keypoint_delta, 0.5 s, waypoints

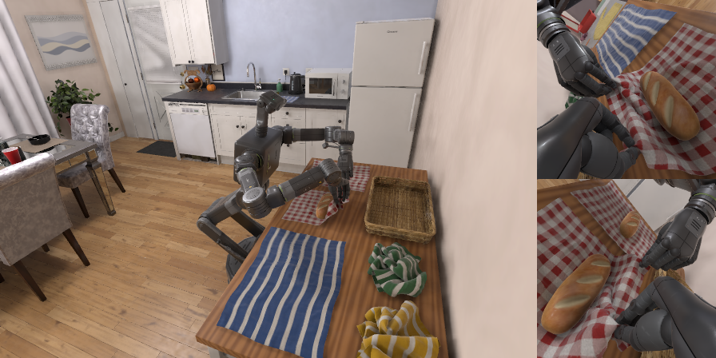R 260 714 1088, 16 99 -6, 39 0 92, 0, tips 15 39 126, 21 50 125, 5 49 126, -13 47 122, -28 49 109. L 318 714 1227, 15 98 -10, 39 3 92, 0, tips 15 -38 123, 17 -52 123, 7 -45 63, -10 -43 56, -22 -42 51. Base. Camera 1674, -3 48 88, 100 6 0

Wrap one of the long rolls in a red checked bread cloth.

R479496507508500498508500498t502523491i499491496m500493496r500500500l501501500 L480497508506499498506499498t502488496i501510496m500500500r499500500l501500500 B500500500
